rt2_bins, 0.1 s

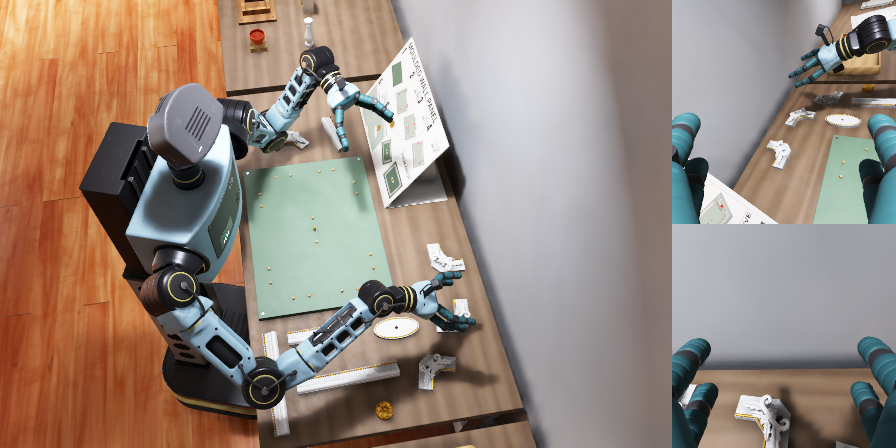R 680 -63 192, 87 31 -39, 33 -94 0, 102, tips 19 -59 131, 19 59 131, -19 59 131, -19 -59 131. L 400 283 348, 69 -66 -30, -72 -65 -24, 112, tips 19 66 131, 19 -66 131, -19 -66 131, -19 66 131. Base. Camera 488 -693 1486, -9 52 -85, 98 18 1

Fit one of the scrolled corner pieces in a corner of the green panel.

0 133 136 120 127 135 123 20 128 128 128 128 128 128 128 128 128 128 128 128 128 128 128 128 128 128 0 128 128 128 128 128 128 128 128 128 128 128 128 128 128 128
